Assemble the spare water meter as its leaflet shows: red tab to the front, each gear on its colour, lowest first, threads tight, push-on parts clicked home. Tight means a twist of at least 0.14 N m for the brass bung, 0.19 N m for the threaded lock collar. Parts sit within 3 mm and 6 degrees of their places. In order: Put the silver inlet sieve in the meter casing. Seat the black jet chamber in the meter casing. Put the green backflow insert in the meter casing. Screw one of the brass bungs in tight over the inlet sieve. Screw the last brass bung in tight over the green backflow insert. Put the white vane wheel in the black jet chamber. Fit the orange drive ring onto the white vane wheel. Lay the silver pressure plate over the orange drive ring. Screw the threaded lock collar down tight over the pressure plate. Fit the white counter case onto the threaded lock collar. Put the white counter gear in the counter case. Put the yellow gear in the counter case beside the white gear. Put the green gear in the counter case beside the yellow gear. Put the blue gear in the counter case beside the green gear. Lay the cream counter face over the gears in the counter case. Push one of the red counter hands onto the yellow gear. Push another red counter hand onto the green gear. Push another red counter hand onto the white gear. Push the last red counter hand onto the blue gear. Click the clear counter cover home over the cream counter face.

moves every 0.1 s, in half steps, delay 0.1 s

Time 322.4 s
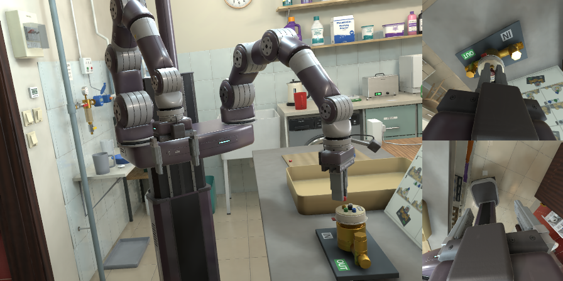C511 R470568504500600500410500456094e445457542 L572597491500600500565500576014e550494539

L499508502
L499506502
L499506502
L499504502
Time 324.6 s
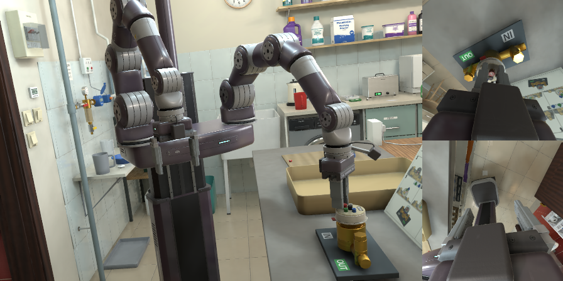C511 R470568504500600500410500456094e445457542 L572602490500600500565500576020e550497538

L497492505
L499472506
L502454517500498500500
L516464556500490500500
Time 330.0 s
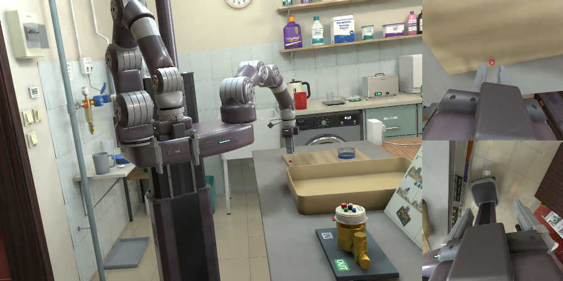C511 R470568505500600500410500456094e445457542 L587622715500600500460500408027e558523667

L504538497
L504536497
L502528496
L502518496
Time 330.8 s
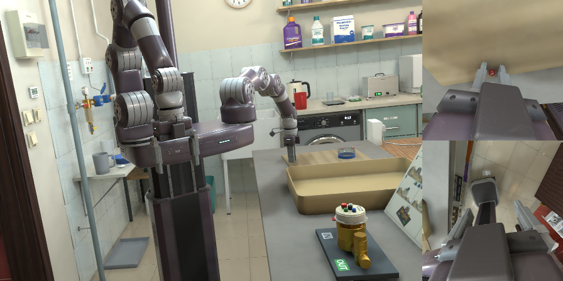C511 R470568505500600500410500456094e445457542 L588631715500600500459500409027e559532667

L499498497500500500480
hold
hold
hold
L498500499
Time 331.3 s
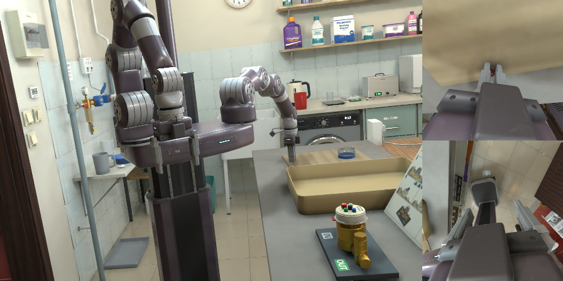C511 R470568505500600500410500456094e445457542 L588631715500600500459500409014e559532667

L498506499
L499508497
hold
hold
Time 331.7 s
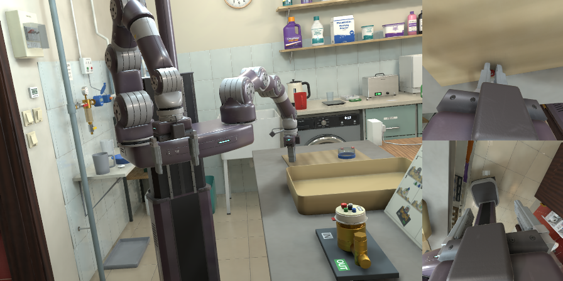C511 R470568505500600500410500456094e445457542 L588632715500600500459500409014e559532667

L499482497
L499454493
L503424468500504500500
L506418431500510500500
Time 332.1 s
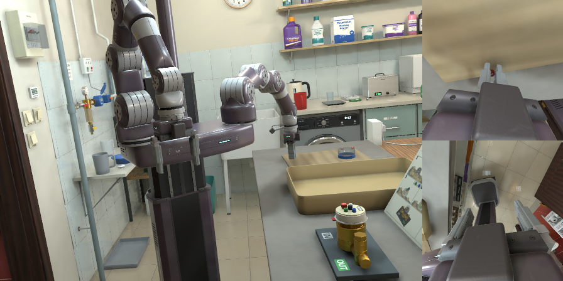C511 R470568505500600500410500456094e445457542 L588623713500600501458501409014e559521665

L512438398499514502500
L517466376497518501500
L521482369497522501500
L521486369497524501500
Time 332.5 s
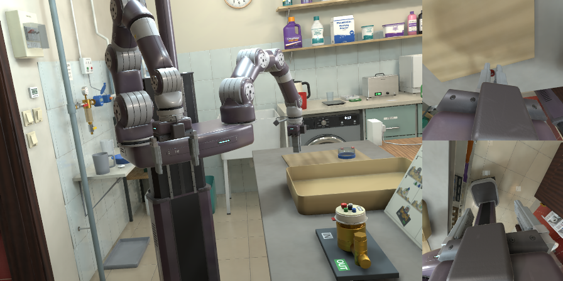C511 R470568505500600500410500456094e445457542 L591614689501600501447501415014e563502654

L519486368497524501500
L517484367497526501500
L517484367497530501500
L519484368497532501500
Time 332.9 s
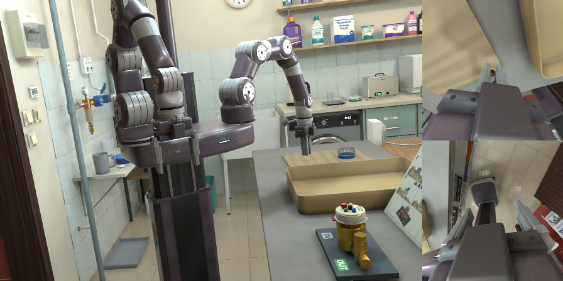C511 R470568505500600500410500456094e445457542 L596611661500600501431501428014e568493639

L519484368497534501500
L519486368497536501500
L519486368498538499500
L518484370498540499500
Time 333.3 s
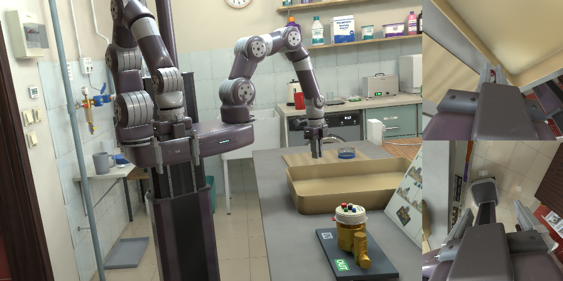C511 R470568505500600500410500456094e445457542 L600608633500600501415501448014e572487621

L516484369497542501500
L515484368497544501500
L507484369496544500500
L500484369496544500500
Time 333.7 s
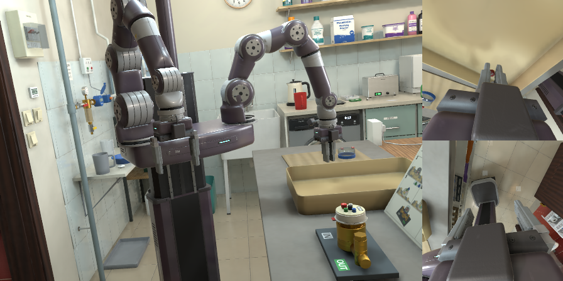C511 R470568505500600500410500456094e445457542 L603605605500600501403500477014e574483603

L492484367497544501500
L485484368497542501500
L480484370497544501500
L472484371496544500500
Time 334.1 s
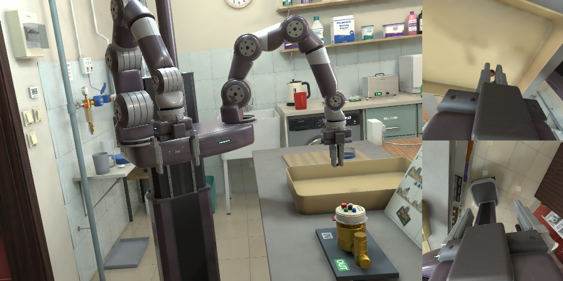C511 R470568505500600500410500456094e445457542 L600602577500600501400500509014e571481585

L468484371496542500500
L463484372497542501500
L462484374497540501500
L462484374497538501500
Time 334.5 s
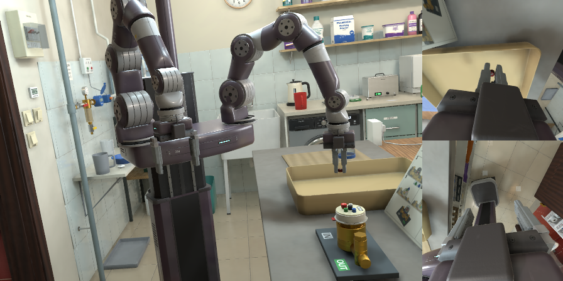C511 R470568505500600500410500456094e445457542 L593599550500600501408500539014e564481569

L462484374497536501500
L462484374497536501500
L462484374497532501500
L462484374497530501500
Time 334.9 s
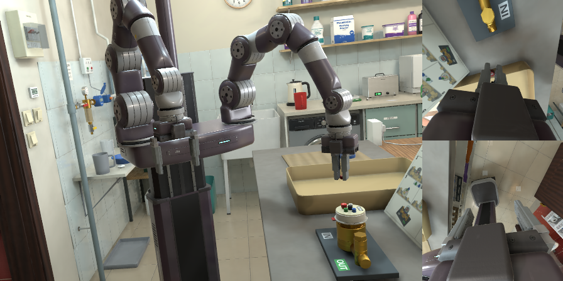C511 R470568504500600500410500456094e445457542 L584596523501600501421500561014e557483556

L460484373497528501500
L461484376497526501500
L463486377497524501500
L463492384497522501500
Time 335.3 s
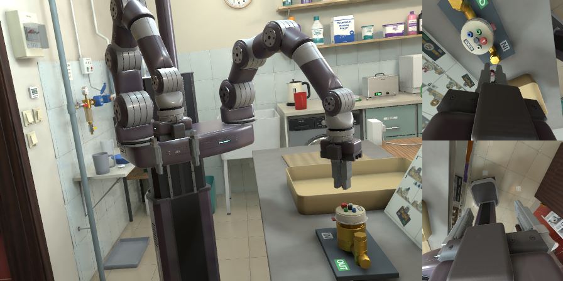C511 R470568504500600500410500456094e445457542 L576593496500600501434500575014e551490542

L472508411497516501500
L480520442497510501500
L490516472
hold
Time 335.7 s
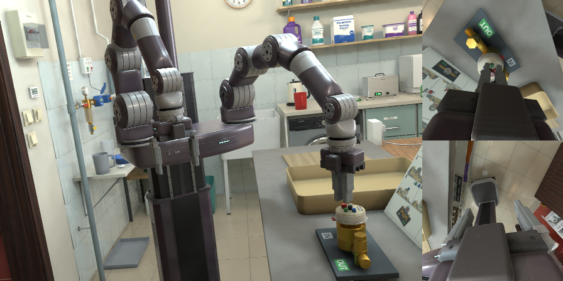C511 R470568504500600500410500456094e445457542 L572596482500600500440500580014e549499535

L499498502
hold
hold
hold
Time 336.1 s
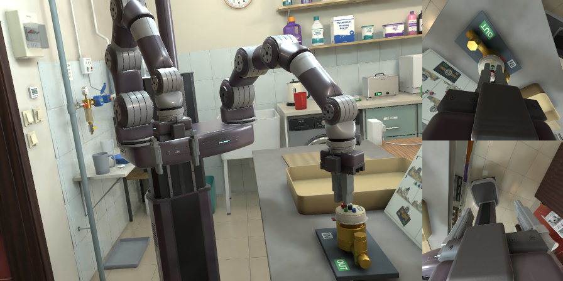C511 R470568505500600500410500456094e445457542 L572596482500600500440500580014e549499535

hold
hold
L499498506
hold
hold
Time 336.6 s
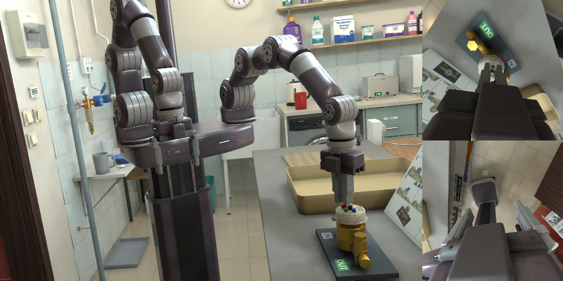C511 R470568504500600500410500456094e445457542 L572596482500600500440500580014e549498535

hold
L497502501496500498500
L497508501495500497500
L497510501
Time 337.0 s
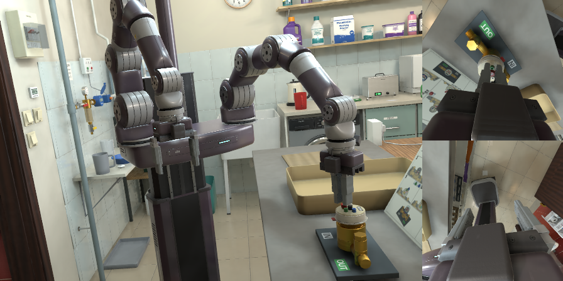C511 R470568504500600500410500456094e445457542 L572597482501600498440502580014e549498535

L498510504498500499500
L499508502
L499506502
L499506502
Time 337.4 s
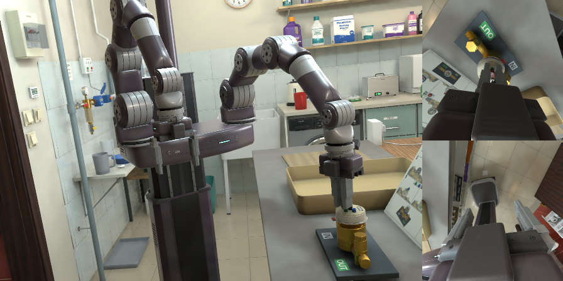C511 R470568504500600500410500456094e445457542 L571600482501600497440503580014e549499535

L499506502
L499504502
L499504502
hold
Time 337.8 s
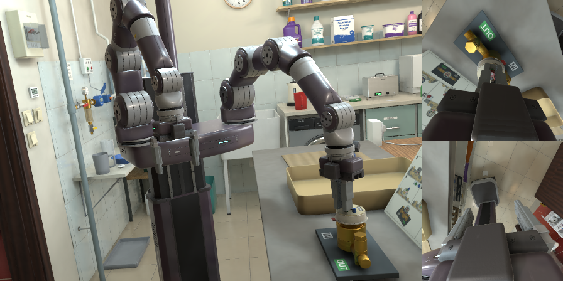C511 R470568504500600500410500456094e445457542 L571601482501600497440503580014e549500535

hold
hold
L499504502
L499510502
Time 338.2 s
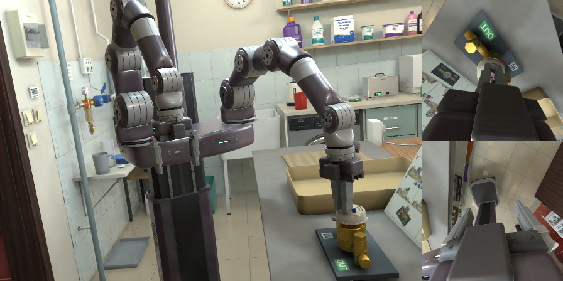C511 R470568504500600500410500456094e445457542 L571601482501600497440503580014e549500535

L498510504
L498514504
hold
hold
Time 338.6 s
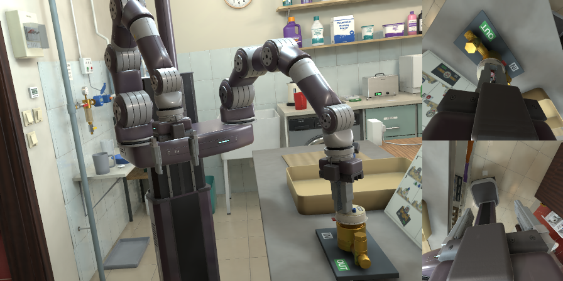C511 R470568505500600500410500456094e445457542 L571602482502600497440503580014e549501534

L499512502
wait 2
L499506502
L499500502499500502510
L499500502500500500506
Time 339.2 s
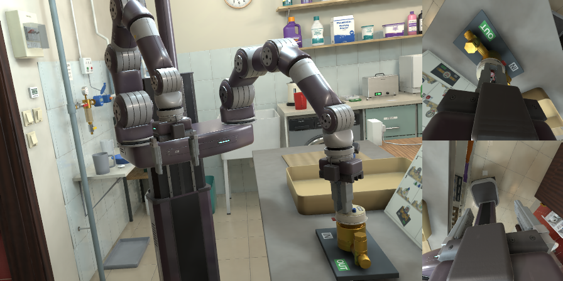C511 R470568504500600500410500456094e445457542 L571602482501600497440503580024e549501534

L499494502500500500500
L499472506
L501454516500498500500
L512460551500492500500
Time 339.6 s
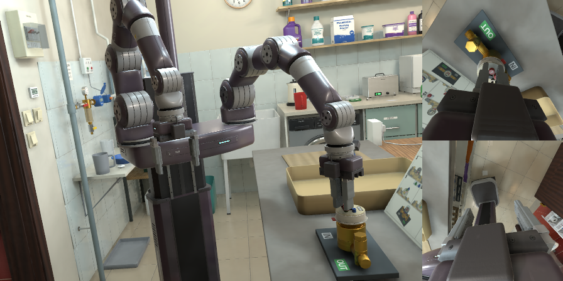C511 R470568504500600500410500456094e445457542 L572597483502600497440503580020e548497536

L523478591500486500507
L530492612501482503500
L530500619501478503500
L531502622502476501500
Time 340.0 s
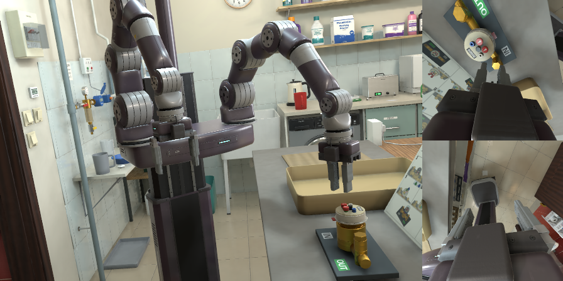C511 R470568505500600500410500456094e445457542 L578594505501600497430503571027e552486548

L531502622504474500500
L531504622504472502500
L532504620504470502500
L531502622504468500500
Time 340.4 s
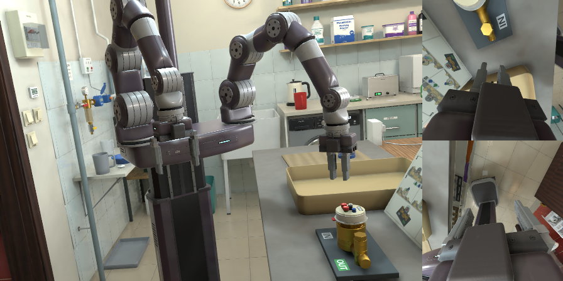C511 R470568504500600500410500456094e445457542 L586595531500600498417502555027e558480561

L529502621503466499500
L529504621502462501500
L531504622504460502500
L531502622504460500500
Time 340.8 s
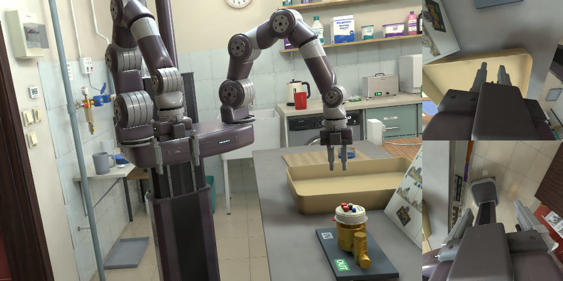C511 R470568505500600500410500456094e445457542 L593596557500600498405500531027e563477575

L532502620504460500500
L531502618503458499500
L528504611503460499500
L521502590504468500500
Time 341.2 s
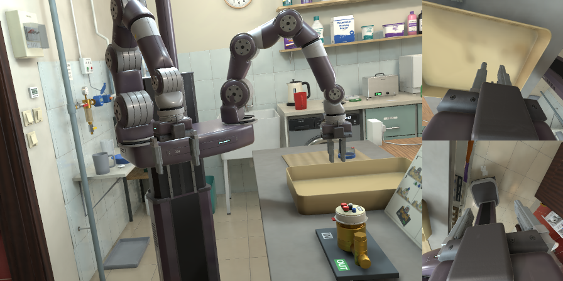C511 R470568505500600500410500456094e445457542 L600597581500600498400500501027e568477590

L514500564504478500500
L508498533503488499500
L502498513
hold
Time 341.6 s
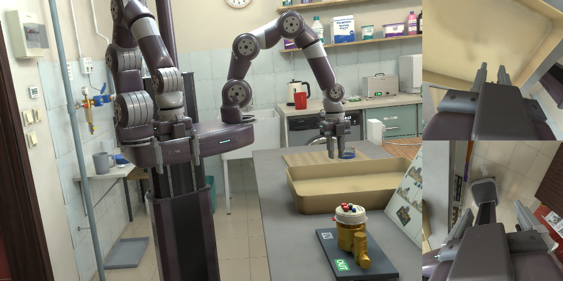C511 R470568505500600500410500456094e445457542 L603597590500600499401500490027e569478594

hold
hold
hold
B499501499
B494503496
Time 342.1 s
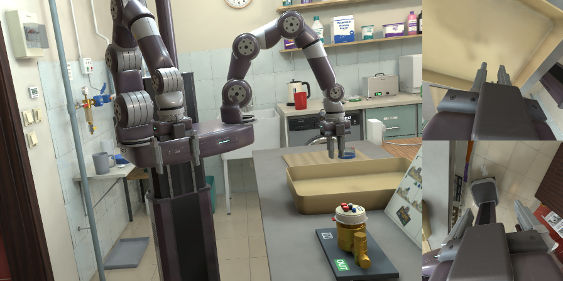C511 R470568505500600500410500456094e445457542 L603597590500600500400500490027e570478594

B486506491
B478509487
B471513482
B465516478
